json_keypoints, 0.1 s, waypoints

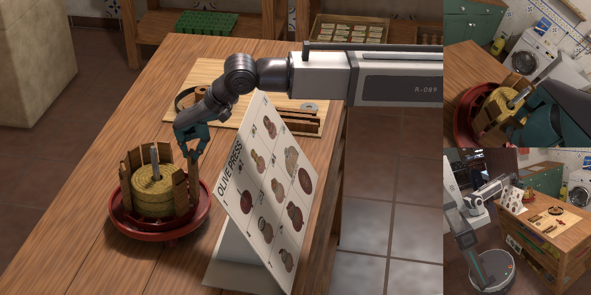R 716 181 200, 0 5 -100, 100 2 0, 0, tips 16 40 122, 16 60 122, 7 33 70, -8 29 65, -17 31 57. Base. Camera 286 1400 1137, 23 -78 -58, -97 -25 -5
{"arm": {"points": [715.7, 174.2, 319.8, 705.9, 180.4, 200.0, 725.8, 180.8, 200.0], "thumb": [15.6, 40.0, 121.5], "index": [16.0, 60.2, 121.9], "middle": [6.7, 32.6, 69.9], "ring": [-7.7, 28.6, 64.6], "little": [-16.7, 31.0, 56.9]}, "base": [0.0, 0.0, 0.000]}

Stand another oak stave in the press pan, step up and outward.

{"arm": {"points": [720.7, 173.0, 317.8, 710.9, 179.1, 197.9, 730.9, 179.6, 198.0], "thumb": [16.8, 50.8, 117.5], "index": [17.0, 53.0, 119.8], "middle": [6.6, 32.5, 70.5], "ring": [-8.2, 28.4, 63.6], "little": [-16.1, 31.1, 57.7]}, "base": [0.0, -0.4, 0.000]}
